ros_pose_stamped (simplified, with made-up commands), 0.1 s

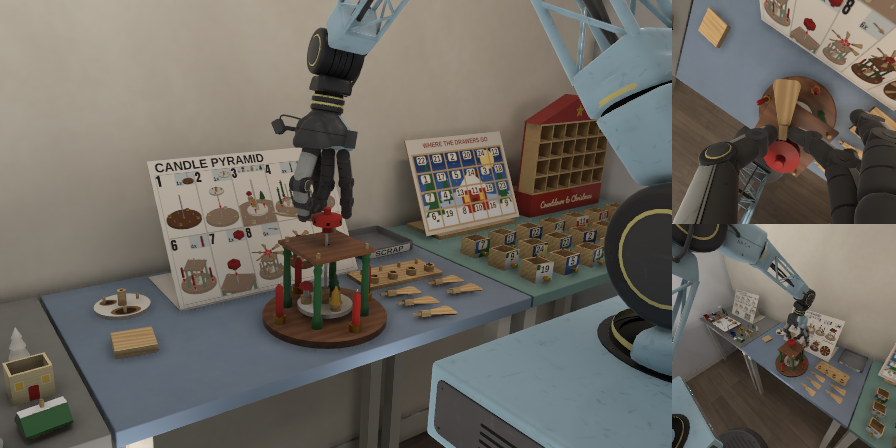R 733 14 212, -5 20 -98, 49 -85 -20, 12, tips 0 -20 176, 30 95 176, 0 15 178, -30 97 176. Camera -199 604 534, 78 -54 -30, -56 -83 3
pose: {position: {x: 0.7335, y: 0.0144, z: 0.2122}, orientation: {x: -0.962, y: -0.253, z: 0.000, w: 0.105}}
gripper: {position: 0.0119}
thumb: {thumb_x: 0.0000, thumb_y: -0.0200, thumb_z: 0.1756}
index: {index_x: 0.0303, index_y: 0.0945, index_z: 0.1759}
middle: {middle_x: 0.0000, middle_y: 0.0152, middle_z: 0.1776}
ring: {ring_x: -0.0303, ring_y: 0.0975, ring_z: 0.1756}

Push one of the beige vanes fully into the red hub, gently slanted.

gripper: {position: 0.0210}
thumb: {thumb_x: 0.0000, thumb_y: -0.0244, thumb_z: 0.1756}
index: {index_x: 0.0303, index_y: 0.0995, index_z: 0.1738}
middle: {middle_x: 0.0000, middle_y: 0.0197, middle_z: 0.1779}
ring: {ring_x: -0.0303, ring_y: 0.1025, ring_z: 0.1726}
